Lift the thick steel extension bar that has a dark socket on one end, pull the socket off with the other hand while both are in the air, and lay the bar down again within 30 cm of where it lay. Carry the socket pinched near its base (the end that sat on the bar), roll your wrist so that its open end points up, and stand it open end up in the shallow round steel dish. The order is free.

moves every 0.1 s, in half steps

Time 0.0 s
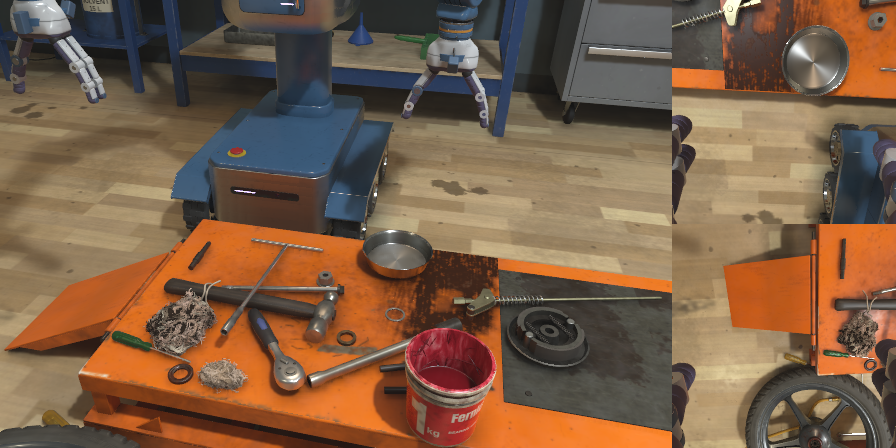C532 R380573481500600500598500479126t500425646i512574647m488574647e397489559 L552592506501600499402501521126t500575645i512426647m488426647e594513575

R502498504t500501500i500499500m500499500 L507498512t500499500i500501500m500501500
R503498503499500498500t500512500i500488500m500488500 L511498506499498498500t500488500i500512500m500512500
R507500501498500496500 L519500494496494495500
R513500501497500493500t500511499i500489499m500489499 L531500476491490493500t500489500i500511500m500511500
R522502500497500488500t500507499i500490499m500490499 L545498457483486490500t500493499i500510499m500510499
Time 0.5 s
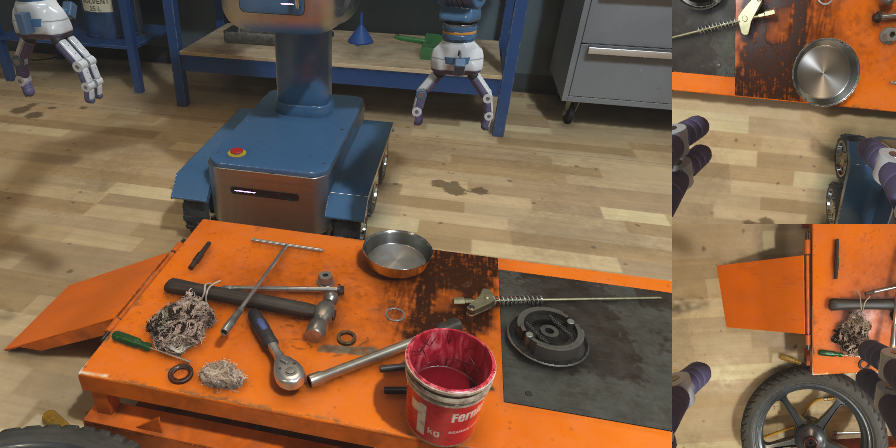C532 R382574480504600499598496479105t500438646i512560647m488560647e397489559 L556592500505600495401505516106t500562646i512439647m488439647e592508573

R530502500495500483500t500506500i500489500m500489500 L558494438472484486500t500494500i500511500m500511500
R537504500494498481500t500506500i500488500m500488500 L568490425466482482500t500494500i500511500m500511500
R541502500493498479500t500506500i500488500m500488500 L571484417464484481500t500494500i500512500m500512500
R540504498492498477500t500507500i500488500m500488500 L568478415462488482500t500493500i500512500m500512500
R540504498492498475500t500508500i500488500m500488500 L563470414462492482500t500492500i500512500m500512500
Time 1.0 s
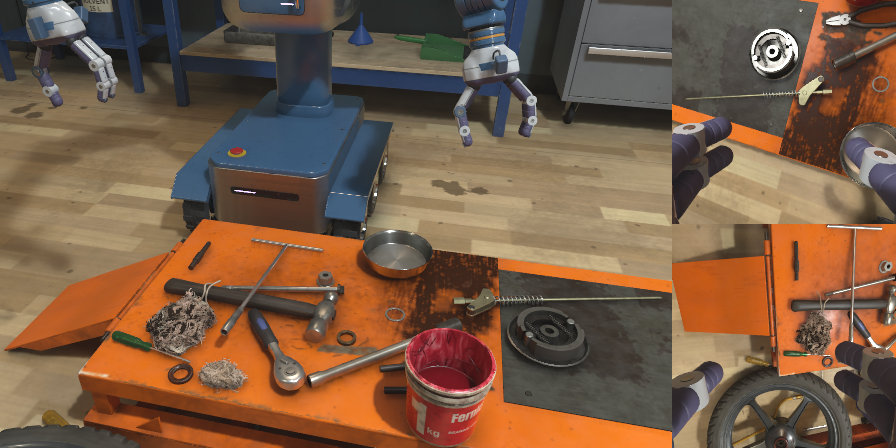C532 R392575479522597494596477481079t500447646i512543647m488543647e396488559 L573589477522592468403523498080t500553646i512456647m488456647e588502569

R543504499492498475500t500509500i500488500m500488500 L557464415462494483500t500491500i500512500m500512500
R541504500492498477500t500509500i500490500m500490500 L548460414462500483500t500491500i500512500m500512500
R540506498492500477500t500509500i500495500m500495500 L538458416463504485500t500491500i500512500m500512500
R542506497492500477500t500509500i500496500m500496500 L528456418466508486500t500491500i500512500m500512500
R541506500492498477500t500511500 L518456420469512487500t500489500i500507500m500507500
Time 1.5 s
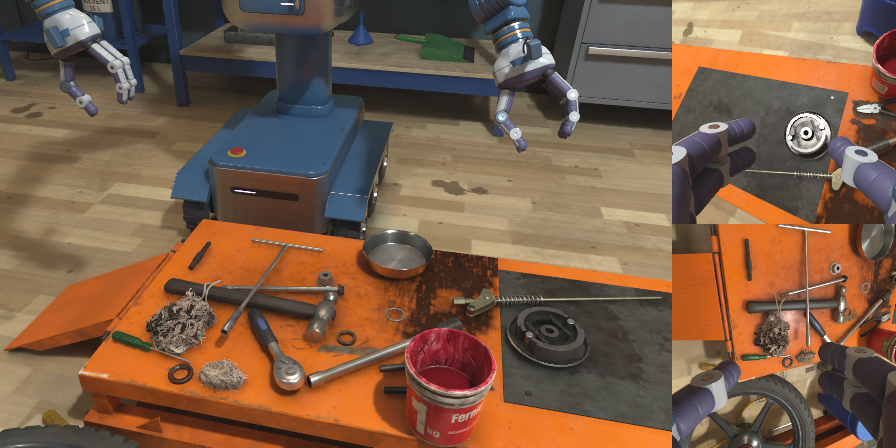C532 R404577477541590488589457484054t500461646i512532647m488532647e396489559 L583579453532575442406534492049t500540646i512473647m488473647e580497561

R540504498492498477500t500505499i500494499m500494499 L507458425471516488500t500488500i500505500m500505500
R540504498492498477500t500520495i500483496m500483496 L497458427474520489500t500488500i500504500m500504500
R540504498492498477500t500506499i500495499m500495499 L484462433476522490500t500494500i500501500m500501500
R543506499494498476500t500500501i500504501m500504501 L474464435479524492500t500488496i500512497m500512497
R542506497494498476500 L465472443483526492500t500495500i500501500m500501500
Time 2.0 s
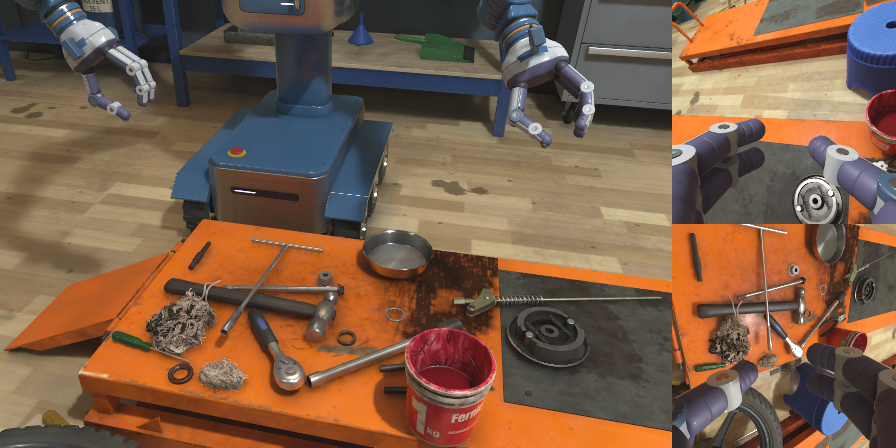C532 R415578476559579484579439489038t500471645i512526646m488526646e396491558 L579569434525558423409541501026t500524644i512481646m488481646e571494553

R542506497492498477500 L458476446488530492500t500487496i500509497m500509497
R541504500492500477500 L451486451493532494500t500478491i500515494m500515494
R543506499492500477500 L444492456496532495500t500502501i500497501m500497501
R542506497492498477500i500501500m500501500 L438502466500532496500i500492503m500492503
R542506497492498475500 L434510474504532494500
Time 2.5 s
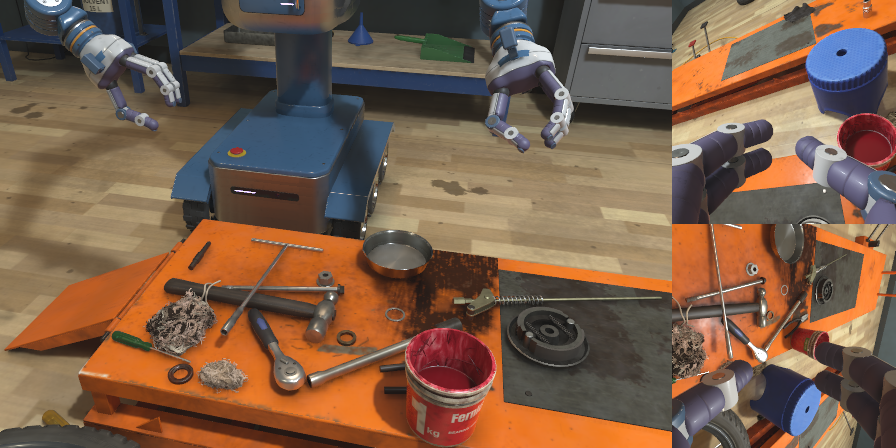C532 R426580474574565481565424494045t500468646i512530647m488530647e397495555 L564568421505555417415546525021t500520644i512482646m488482646e562494544

R542504497492498475500 L431514475508532492500t500506502
R543504499492498477500 L429522480512532493500
R542506497492498477500 L431530490517530493500
R543506499492498477500 L435538500519528494500
R542506497492500477500 L433542507523528492500
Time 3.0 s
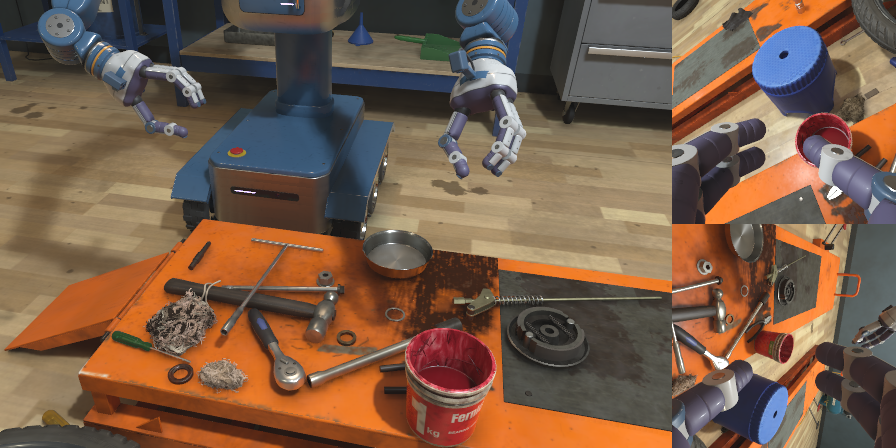C532 R438581473586546478548412500045t500468646i512531647m488531647e399502551 L545577417487566426429545553027t500523645i512479647m488479647e550498535

R543506499492500477500 L436548512524526490500
R543506499492498477500 L442550518525522487500
R543506499492498477500 L447554523529522487500
R542506497494498476500 L449556528530520485500
R542506497494498476500 L454556535530516483500
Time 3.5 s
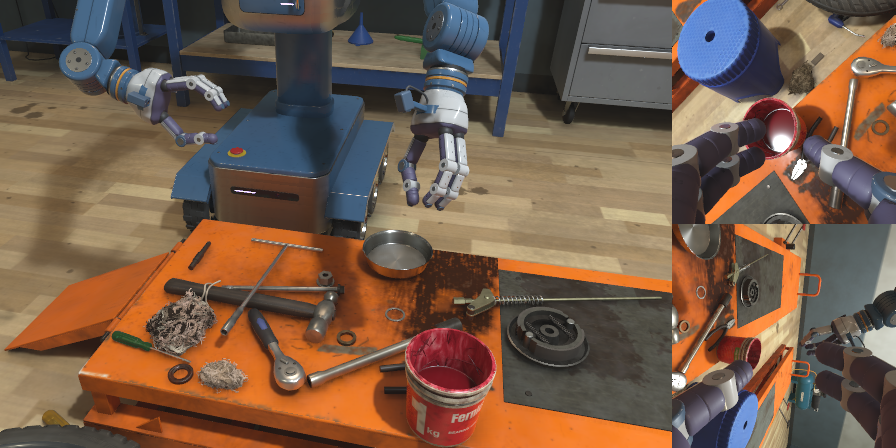C532 R449583471594527477529404506045t500468646i512531647m488531647e403511548 L530592422484584449447536576027t500523645i512479647m488479647e538505528

R539504499493500479500 L463548535528512484500
R535504500492500482500 L473542533526510485500
R527502502494500485500 L483530527519508488500
R519500503498500490500 L489518520511504491500
L495508513507502495500
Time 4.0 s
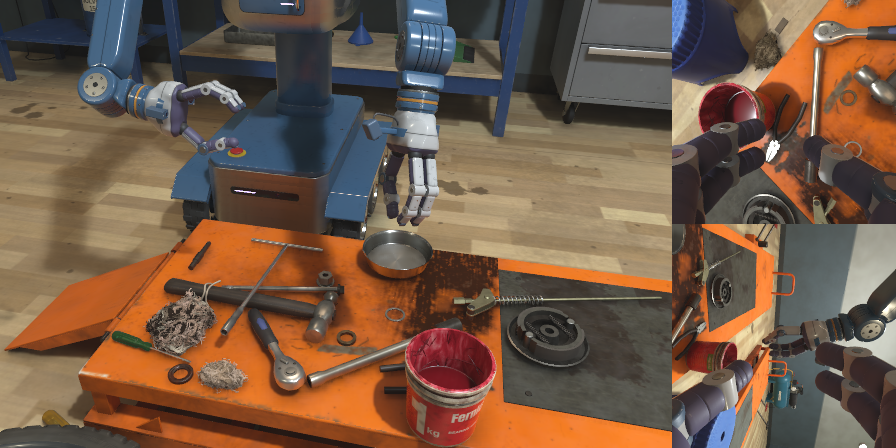C532 R456584471596513477516402510045t500468646i512531647m488531647e406519545 L524601428490593466456527586027t500523645i512479647m488479647e530510525

R503498503499500498500 L498502510
hold
hold
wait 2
L502496506
R501494506
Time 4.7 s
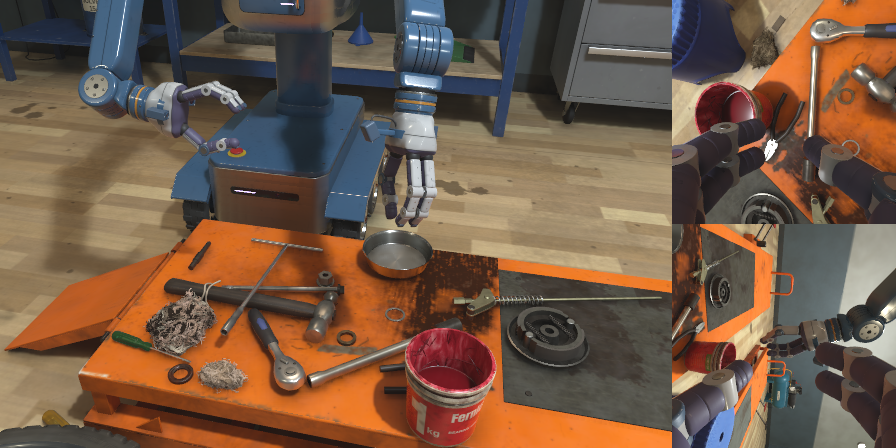C532 R456584470596513477515402510045t500468646i512531647m488531647e406520545 L524601428490594466456526586027t500523645i512479647m488479647e529511524

L502496506
hold
hold
hold
R502500506 L501500506
R502510506e496546495 L501508506e488552488
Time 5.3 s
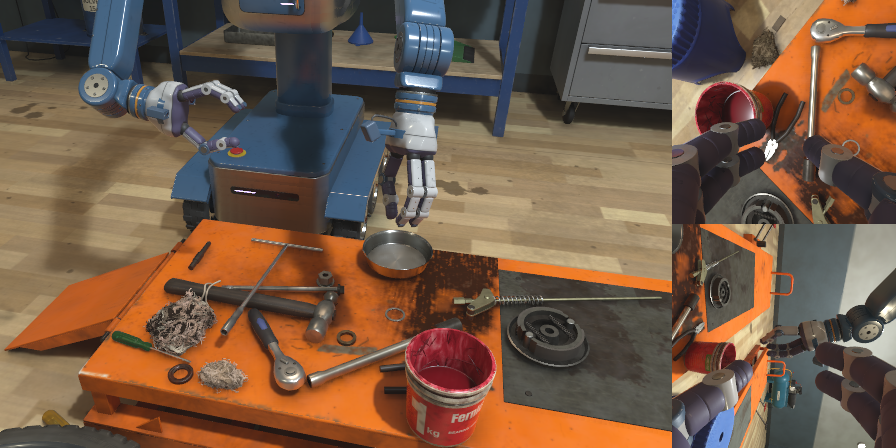C532 R456584471596513477515402510045t500468646i512531647m488531647e406519545 L524601428490594466456527586027t500523645i512479647m488479647e529511524

R502522504e496560495 L501520506e489564489
R501532502e494572496 L502532506e489576489
R502540504e494578496 L502542506e488584488
R500550504e493586494 L502550506e488590488
R500550504e493586494 L501552506e488590488
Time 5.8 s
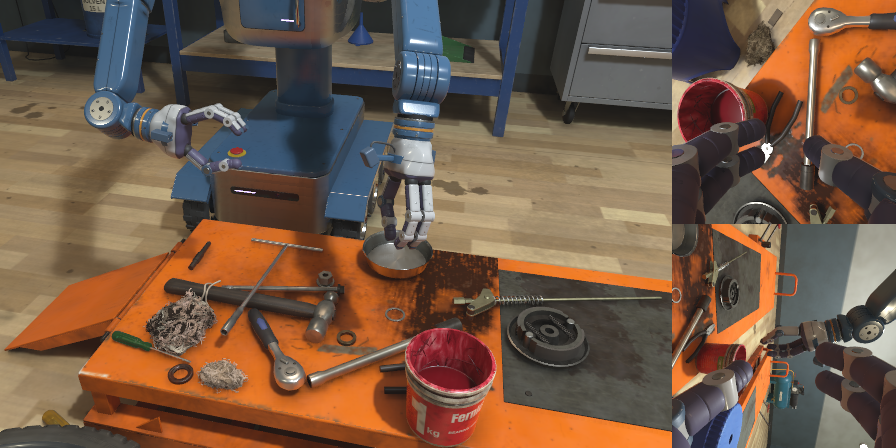C532 R456596471596513477515402510045t500468646i512531647m488531647e406530545 L524613428490594466456526586027t500523645i512479647m488479647e529521524

R500546504e494582496 L501546506e489586489
R502542504e496580495 L501542506e489584489
R502542504e496578495 L502542506e489584489
R502542504e496578495 L501542506e489582489
R502540504e496576495 L501540506e489582489
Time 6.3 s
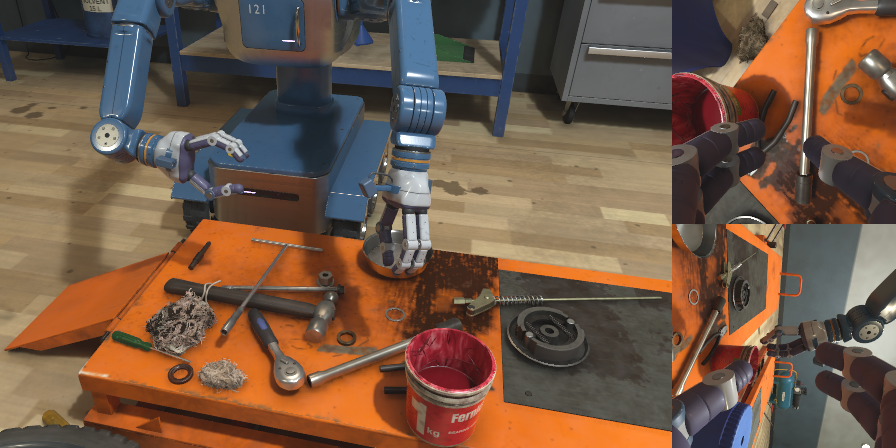C532 R456608471596513477515402510045t500468646i512531647m488531647e406542545 L524625429490594466456526586027t500523645i512479647m488479647e529533524

R502542504e496578495 L500540504e489584489
R500540504e496576495 L502542504e491582489
R500536504e496572495 L502538506e492578491
R499540503e496574495 L501540506e492578491
R501538502e496574495 L500538504e490578491
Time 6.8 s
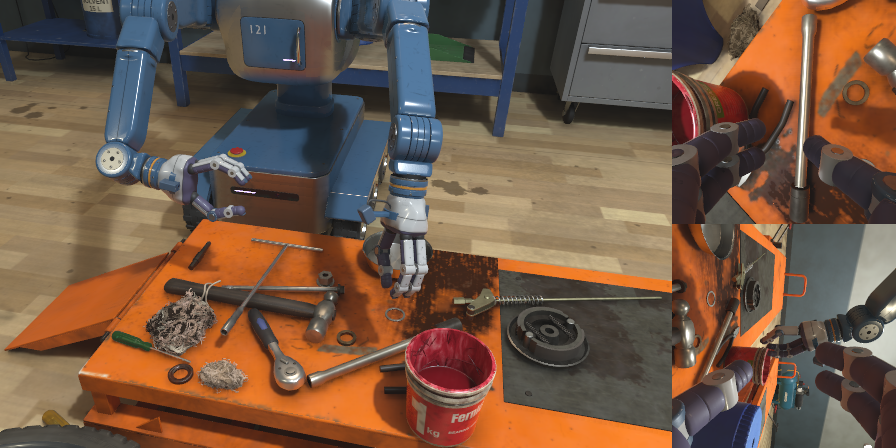C532 R456619471596513477515402510045t500468646i512531647m488531647e406554545 L524636429490594466456526586027t500523645i512479647m488479647e529545524

R502538504e497572497 L500538504e492578491
R502540504e497574497 L502540506e492580491
R502544504e496576495 L502542506e492580491
R502538504e496570495 L502538504e492576491
R500526504e497562497 L500526504e492568492
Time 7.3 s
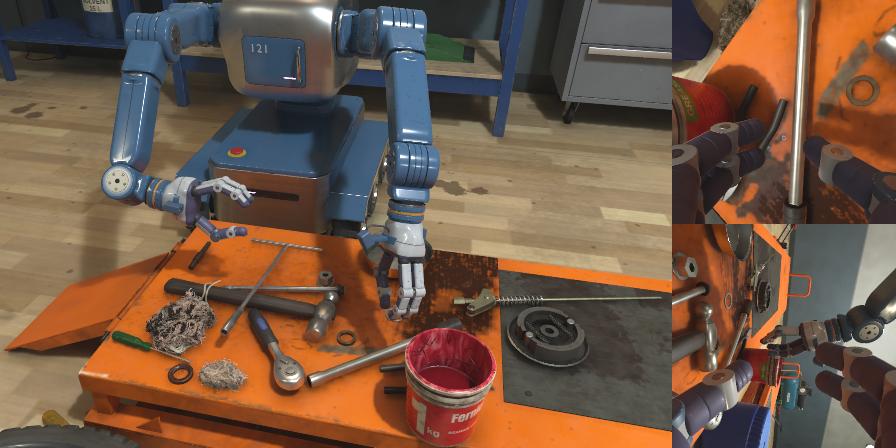C532 R456630471596513477515402510045t500468646i512531647m488531647e406565545 L524647428490594466456526586027t500523645i512479647m488479647e529556524

R500514504e497550497 L500514504e492556492
hold
hold
R501498502
L501502506
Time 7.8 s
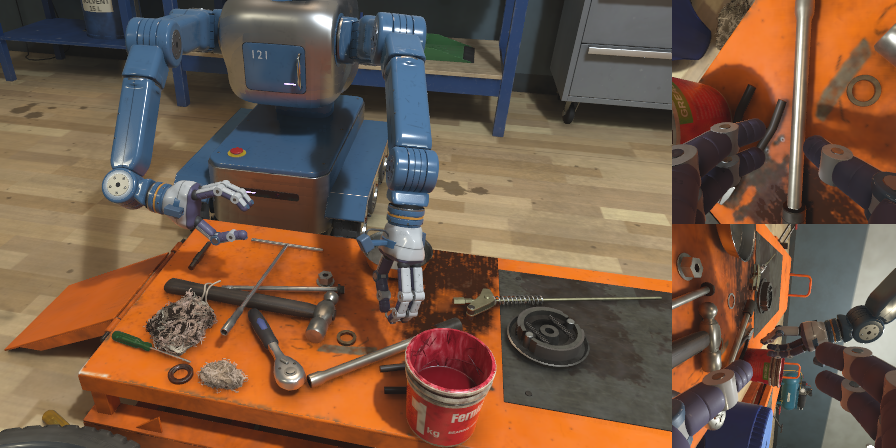C532 R456631471596513477515402510045t500468646i512531647m488531647e406568545 L524648428490594466456527586027t500523645i512479647m488479647e529559524

hold
L500500504
L502508504
L500520504
L500536504
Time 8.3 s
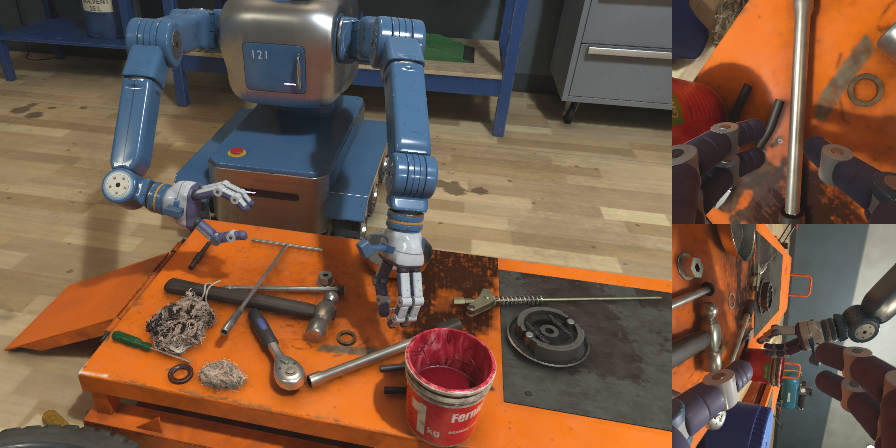C532 R456631471596513477515402510045t500468646i512531647m488531647e406568545 L524652428490594466456527586027t500523645i512479647m488479647e529561523

L500546504
L502554504502500499500
L499554503
L499548503
L500538504
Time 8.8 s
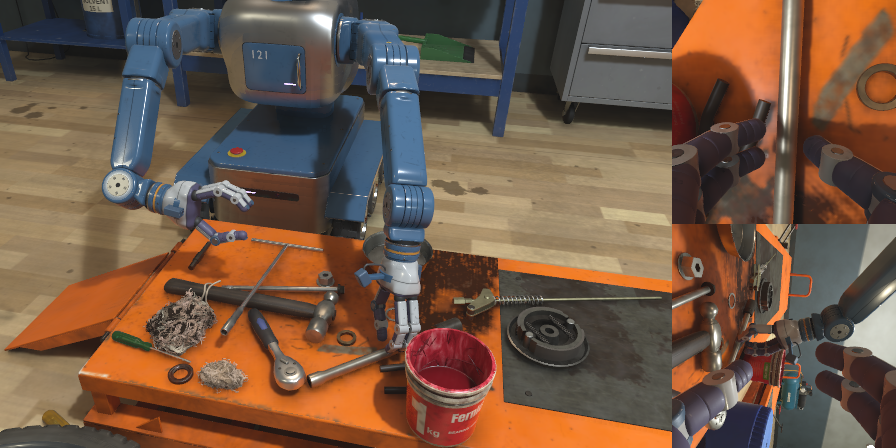C532 R456631471596513477515402510045t500468646i512531647m488531647e406568545 L524665428491594467456526586027t500523645i512479647m488479647e527573521

L498528505
L498520505
L501512506
L501510508
hold
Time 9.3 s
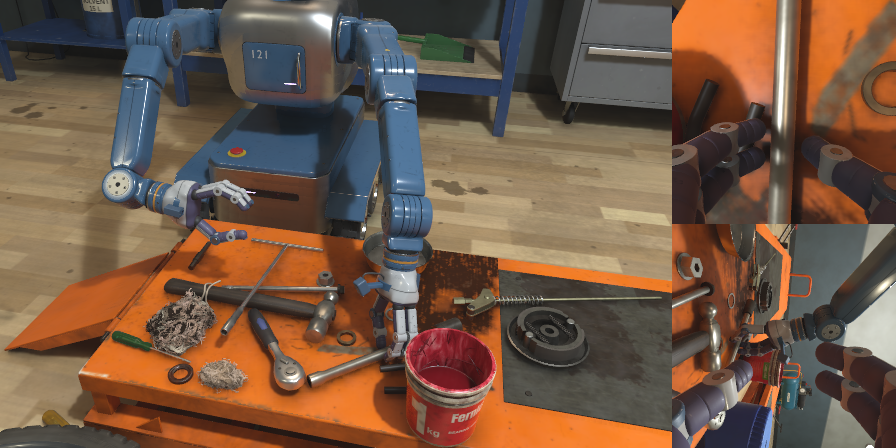C532 R456631471596513477515402510045t500468646i512531647m488531647e406568545 L524669427491594467456526586025t500521644i512479647m488479647e526578521

L501508508500500500500t500502501
hold
Lt500503502
Lt500498502i500505500m500505500
Lt500498501
Lt500497501i500505500m500505500
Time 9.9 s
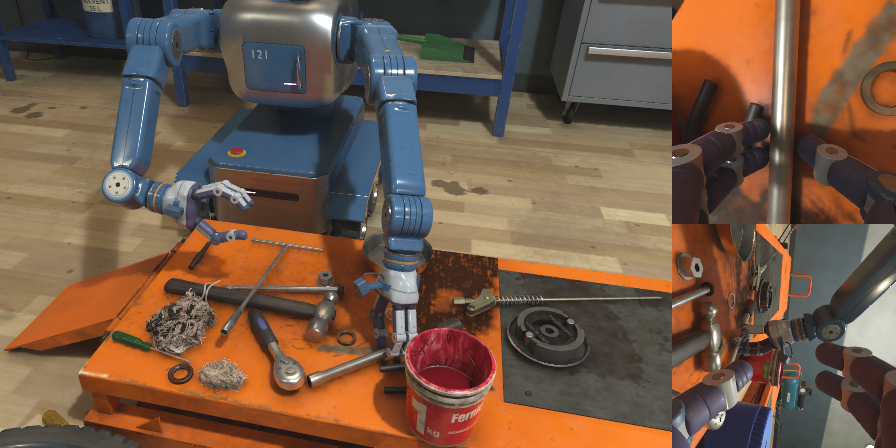C532 R456631471596513477515402510045t500468646i512531647m488531647e406568545 L524669427490594468456525586019t500518645i512482647m488482647e526578521

Lt500496501i500506500m500506500
Lm500506500
Lt500499500i500502499m500502499
Lt500483492i500515493m500515493
Lt500468480i500527485m500527485
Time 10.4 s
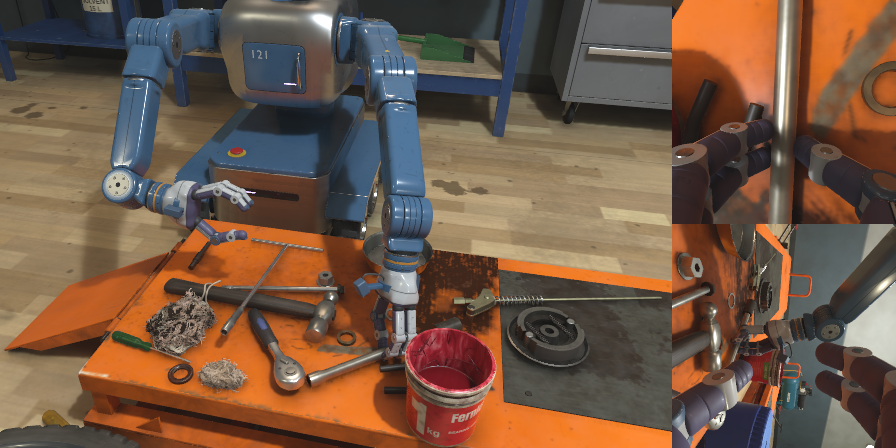C532 R456631471596513477515402510045t500468646i512531647m488531647e406568545 L524669427490594467456526586012t500514644i512485646m488485646e526578521

L503504507t500461472i500534480m500534480
L503498507t500463473i500533481m500533481
L502488510
L503472512t500464474m500533481
L502450510
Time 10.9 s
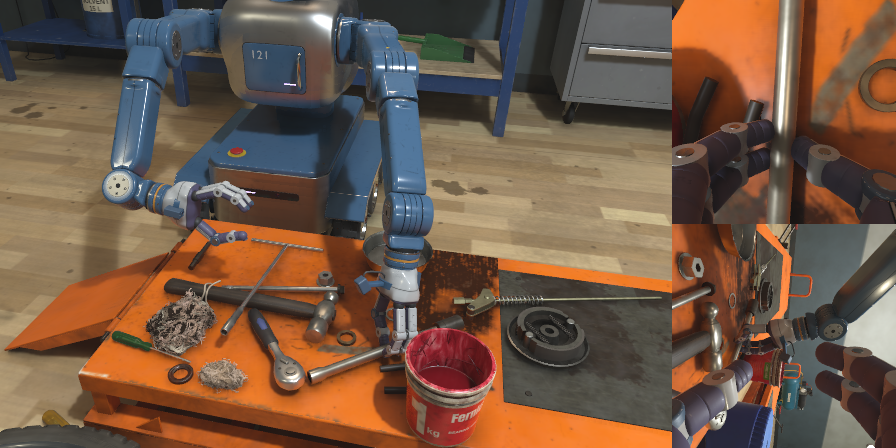C532 R456631471596513477515402510045t500468646i512531647m488531647e406568545 L524667428490594467456525586010t500513643i512486646m488486646e527576521

L501426508
L496412510500498500500
L486406513502492506500
L470414515505486511500
L446428516507476517500
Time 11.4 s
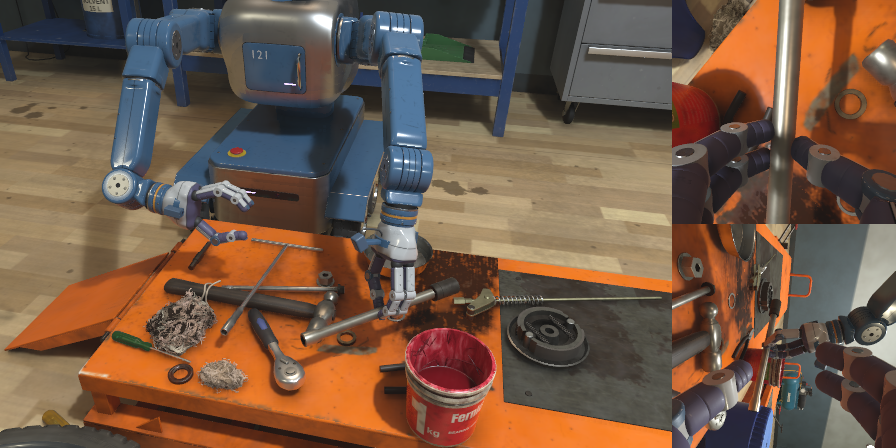C532 R456631471596513477515402510045t500468646i512531647m488531647e406568545 L520646430488594468449521583010t500513643i512486646m488486646e527559524

L427440518509468522500
L411452521512460528500
L401462523513458529500
L396466522513456531500
L398466522514454533500
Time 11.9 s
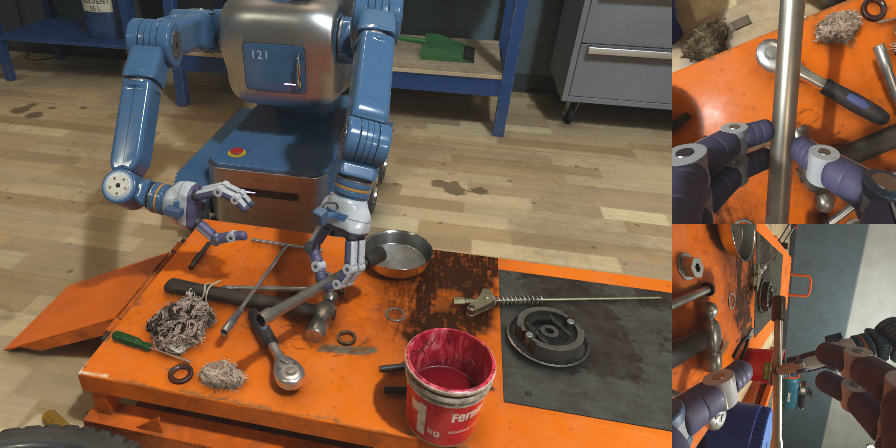C532 R456631471596513477515402510045t500468646i512531647m488531647e406568545 L494636434475593472420496559010t500512643i512486646m488486646e518550527

L398466522514454533500
L400468521513456531500t500465476i500534481m500534480
L413472520512462528500
L431474516509470522500
L453482511507480517500
